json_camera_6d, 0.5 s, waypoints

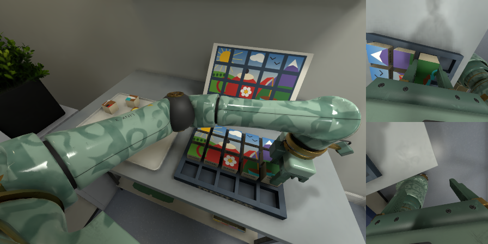R 366 283 240, 0 71 71, 87 35 -35, 110. L 262 144 404, -1 71 70, -35 66 -67, 44. Base. Head 30 45. Camera 449, 0 -71 -71
{"right": {"position": [0.366, 0.283, 0.240], "rotation": [0.501, -0.611, 0.613, 0.865, 0.354, -0.354], "gripper": 0.110}, "left": {"position": [0.262, 0.144, 0.404], "rotation": [0.938, 0.246, -0.243, -0.346, 0.657, -0.670], "gripper": 0.044}, "base": [0.000, 0.000, 0.000], "head": [0.525, 0.785]}

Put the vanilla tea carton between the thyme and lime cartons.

{"right": {"position": [0.366, 0.284, 0.240], "rotation": [0.501, -0.612, 0.613, 0.866, 0.354, -0.354], "gripper": 0.110}, "left": {"position": [0.261, 0.160, 0.419], "rotation": [0.938, 0.246, -0.243, -0.346, 0.658, -0.668], "gripper": 0.054}, "base": [0.000, 0.000, 0.000], "head": [0.524, 0.785]}
